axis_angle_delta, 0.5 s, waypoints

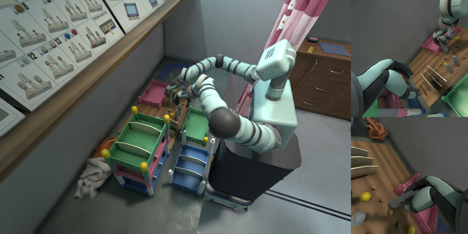R 610 -116 140, -1 0 -100, 98 21 -1, 18, tips 13 25 104, 20 56 105, 5 54 105. L 472 92 300, 0 0 -100, -100 8 0, 38, tips 13 -14 104, 20 -64 106, 5 -65 106. Base. Camera 325 708 935, 18 -62 -76, -95 -31 3

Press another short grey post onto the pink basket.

right position: 7.7 2.5 1.2; rotation: 0.03 -0.19 0.98 2.7; gripper: 0.2; thumb: 0.1 1.3 -0.4; index: -0.1 -0.6 -0.2; middle: 0.0 -0.8 -0.3
left position: 0.0 0.1 0.0; thumb: 0.0 0.0 0.0; index: 0.0 0.0 0.0; middle: 0.0 0.0 0.0
base: 0.0 0.0 0.0
